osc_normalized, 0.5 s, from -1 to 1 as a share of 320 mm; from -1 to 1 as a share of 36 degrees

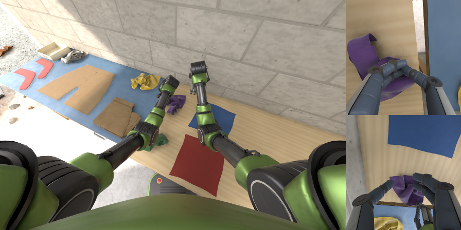R 699 -150 160, 0 0 -100, -97 24 0, 39, tips 0 -28 145, 12 28 147, -12 28 147. L 690 62 52, 0 1 -100, 65 76 0, 0, tips 0 4 142, 12 -1 143, -12 -7 145. Base. Head 0 58. Camera 104 -1 771, 53 0 -85, 0 -100 0

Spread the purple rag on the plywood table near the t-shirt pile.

[0.019, 0.010, -0.038, 0.002, 0.017, -0.019, 0.40, 0.000, 0.003, 0.000, 0.000, 0.000, 0.000, 0.000, 0.000, 0.000, 0.028, 0.037, 0.021, -0.001, 0.002, -0.465, 1.00, 0.000, 0.000, 0.000, 0.000, 0.000, 0.000, 0.000, 0.000, 0.000, 0.000, 0.000, 0.000, 0.000, 0.000]
